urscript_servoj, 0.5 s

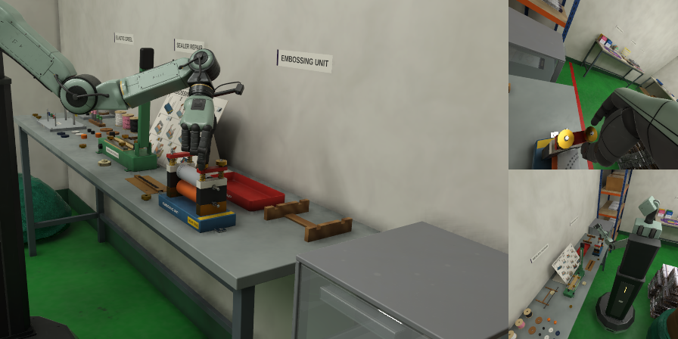R joints -55 41 70 -40 -109 80, 550 452 182, 0 0 -100, 78 -63 0, 23, tips 19 27 148, 20 86 150, 8 52 90, -13 48 79. Torso joints 688. Base. Camera 1737 -220 534, -79 55 -26, 57 82 3
servoj([-0.9580, 0.7233, 1.2183, -0.6922, -1.9063, 1.3909])
rq_move(205)
set_thumb([0.019, 0.027, 0.148])
set_index([0.020, 0.086, 0.150])
set_middle([0.008, 0.052, 0.090])
set_ring([-0.013, 0.048, 0.079])
set_torso([0.688])
set_base([0.000, 0.000, 0.0000])

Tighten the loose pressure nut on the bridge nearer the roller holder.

servoj([-0.8877, 0.5289, 1.5726, -0.4705, -1.6311, 0.7031])
set_index([0.020, 0.085, 0.150])
set_middle([0.008, 0.053, 0.089])
set_base([0.000, 0.000, -0.0001])
